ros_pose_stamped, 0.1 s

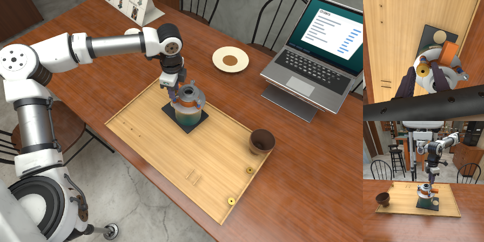R 728 86 935, 0 -1 -100, 93 37 0, 32. Base. Camera 385 -250 1537, 38 34 -86, 64 -77 -2
pose: {position: {x: 0.7284, y: 0.0859, z: 0.9353}, orientation: {x: 0.559, y: 0.829, z: -0.002, w: 0.002}}
gripper: {position: 0.0322}
base: {forward: 0.0000, left: 0.0000, turn_left: 0.000}

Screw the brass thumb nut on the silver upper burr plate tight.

pose: {position: {x: 0.7285, y: 0.0869, z: 0.9343}, orientation: {x: 0.534, y: 0.846, z: -0.002, w: 0.002}}
gripper: {position: 0.0172}
